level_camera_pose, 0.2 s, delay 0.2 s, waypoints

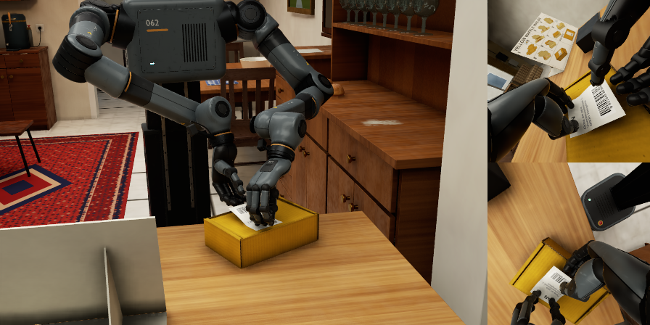R -27 477 1237, 51 49 -71, -29 87 40, 20, tips 16 29 123, 25 66 125, 6 65 124, -14 66 121. L 38 500 1156, 9 98 -15, 65 5 76, 24, tips 18 -27 123, 25 -68 125, 6 -67 124, -14 -67 121. Base. Camera 589, -1 30 95, 100 3 0
R493619559551549429471587540020t500500500i500500500m500500500r500500500 L509625539509598485565505576024t500500500i500500500m500500500r500500500 B500500500

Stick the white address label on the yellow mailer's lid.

R489619566551549429471587540021t500501500i500500501 L510626539509599486566505575025t501500500i500500499m500501500
